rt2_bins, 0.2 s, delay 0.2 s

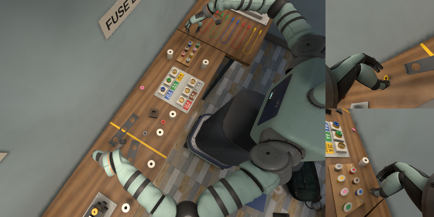R 560 -283 147, 0 0 -100, 87 50 0, 31, tips 13 17 105, 18 61 105, 3 61 106. L 588 514 109, 0 -1 -100, -93 -38 1, 35, tips 13 -15 105, 18 -63 105, 4 -63 105. Base. Camera 370 397 860, 14 -27 -95, -86 -51 2

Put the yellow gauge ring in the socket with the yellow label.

0 128 127 128 128 128 127 156 128 128 128 128 128 128 128 128 128 132 137 111 127 128 133 144 128 128 128 128 128 128 128 128 128 128 128 128
